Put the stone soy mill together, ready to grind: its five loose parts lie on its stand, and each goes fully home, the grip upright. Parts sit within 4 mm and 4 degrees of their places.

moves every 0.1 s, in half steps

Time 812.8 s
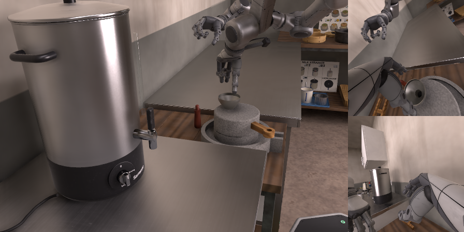C525 R527557558482553417413452488047t513519634i526582636m507583636r489543571e643558616 L542588507500600501520501402101t509508634i525390636m506390635r489457571e570463443

L503498496
L502498495
hold
hold
hold
R501498493505498502500t500501500i500499500m500499500
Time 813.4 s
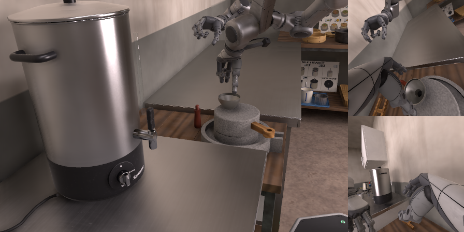C525 R527557558482553417413452488047t513519634i526582636m507583636r489543571e643558616 L542588507500600501520501402101t509508634i525390636m506390635r489457571e570463443

R496502484510494502500t500506499i499496499m500497499r500500499
R489516474517488503500t500502500i500498500m500498500r500500501
R484528468525484505500t500504500i500498500m500498500r500500501
R482540464528482506500t500508499i500496500m500496499r500500498
R484546463528482506500t500499500i500501500m500499500r500500499
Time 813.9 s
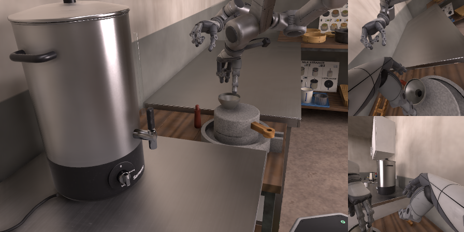C525 R524562552488564424417452472040t514523634i526579635m507580635r489543572e633556616 L542588507499600501520501402101t509508634i525390636m506390635r489457571e570463443

R486550467530482507500t500497500i500501500r500500501
R487550469530480507500r500500501
R487550469529480505500m500501500r500500501
R487552469529482505500
R489554470529482508500
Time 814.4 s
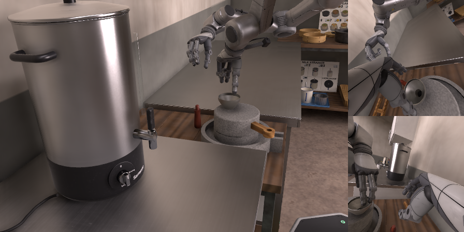C525 R519580544498584445429460442041t514522634i526579635m507579635r489543571e620556613 L542588507499600501520501402101t509508634i525390636m506390635r489457571e570463443

R489554470529480508500
R490554471529480505500
R491556473529482505500
R492556475529482508500
R493556477529482508500
